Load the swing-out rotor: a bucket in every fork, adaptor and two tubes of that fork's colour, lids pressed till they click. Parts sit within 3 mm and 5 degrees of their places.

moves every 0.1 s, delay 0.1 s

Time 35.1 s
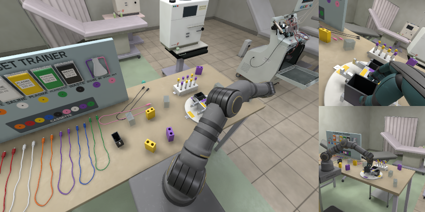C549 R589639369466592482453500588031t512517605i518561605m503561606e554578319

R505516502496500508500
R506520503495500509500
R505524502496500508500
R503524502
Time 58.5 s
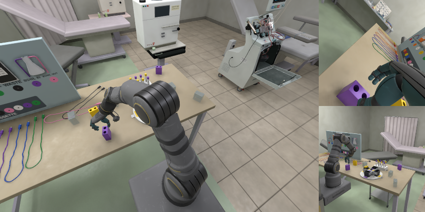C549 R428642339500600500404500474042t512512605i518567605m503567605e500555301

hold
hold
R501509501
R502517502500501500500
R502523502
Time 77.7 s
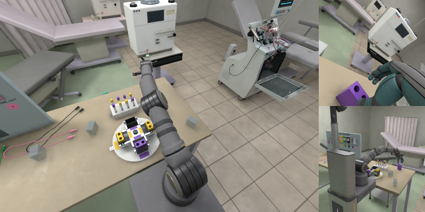C549 R480641439500600507500493600042t512512604i518567605m503567605e496589333

R500503499500505500500
R500505499500509500500
R500510499500513500500
R501514499500513500500
R501519499
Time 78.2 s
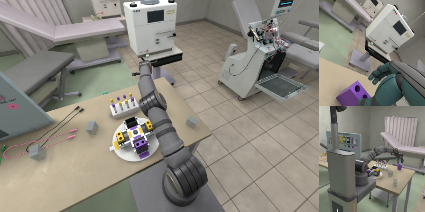C549 R480642439500600507509493599042t512512604i518567605m503567605e493591333

R501521499500505500500t500503500i500498500m500497500
R501517500t500508500i500492500m500492500
R500511500t500512500i500488500m500488500
R500506500t500511500i500489500m500488500
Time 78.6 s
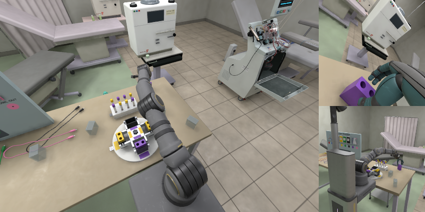C549 R480648439501600507515493599034t513516604i518562605m503562605e492594333

Rt500502500i500497500m500498500
Rt501504499i500498499m500500499
Rt501511497i500495498m500499498
Rt502515496i499492497m500496498
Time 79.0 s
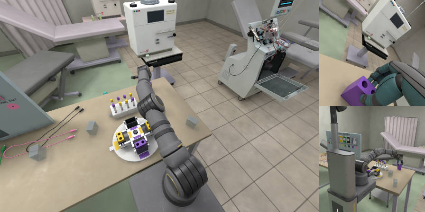C549 R480649439501600507515493599026t512520604i518558605m503558605e492594333

hold
R500496499i499490498m500494499
R499486498
R497474490500498500500t501514497
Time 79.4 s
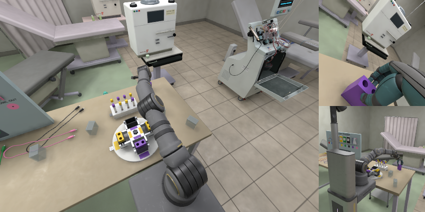C549 R480649439501600507515493599023t513522604i517558605m503558605e492594333

R492464476500494500500
R488459460500490500500
R484459446500488500500
R482461438500486500500
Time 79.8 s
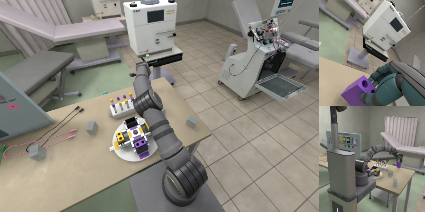C549 R478638433501600507510493599023t513521604i517557605m503557605e490582327

R482463433499486500500
R482465432499485500500
R483467431499485499500
R484469430499485499500
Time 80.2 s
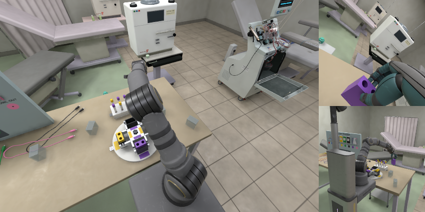C549 R471624410499600508493492599023t513521604i517557605m503557605e492558304

R485471429499486499500t500514495
R485475428499486500500
R486481426499486500500
R487492426499485500500
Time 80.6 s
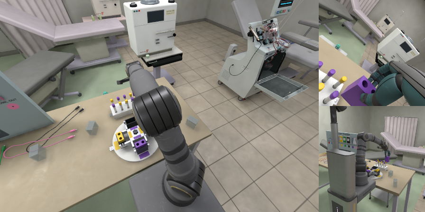C549 R466615388498600508477492597023t512522604i517557605m503557605e505547288

R487504427499486500500
R489519433499487500500
R490533442499489500500
R493540455500491500500
